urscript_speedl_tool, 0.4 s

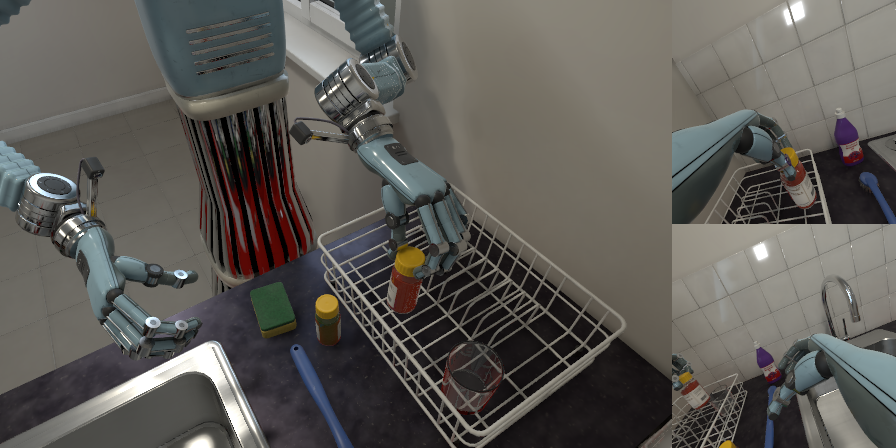R -208 475 343, 85 48 22, 25 -1 -97, 68, tips 16 47 128, 25 131 127, 6 132 127, -11 133 122, -27 135 106. L 86 438 382, -10 94 -32, -68 17 71, 33, tips 16 -67 127, 25 -116 128, 6 -116 128, -11 -110 122, -28 -112 106. Camera 706, -1 70 71, 100 2 0

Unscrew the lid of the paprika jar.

speedl(in_tool([0.160, 0.129, 0.004, -0.03, 0.33, -0.15]), a=5) # right
rq_move(94) # right
set_thumb([0.000, 0.000, 0.000]) # right
set_index([0.000, 0.000, 0.000]) # right
set_middle([0.000, 0.000, 0.000]) # right
set_ring([0.000, 0.000, 0.000]) # right
set_little([0.000, 0.000, 0.000]) # right
speedl(in_tool([0.144, -0.037, -0.002, -0.33, 0.19, 1.00]), a=5) # left
rq_move(214) # left
set_thumb([0.000, 0.000, 0.000]) # left
set_index([0.000, 0.000, 0.000]) # left
set_middle([0.000, 0.000, 0.000]) # left
set_ring([0.000, 0.000, 0.000]) # left
set_little([0.000, 0.000, 0.000]) # left
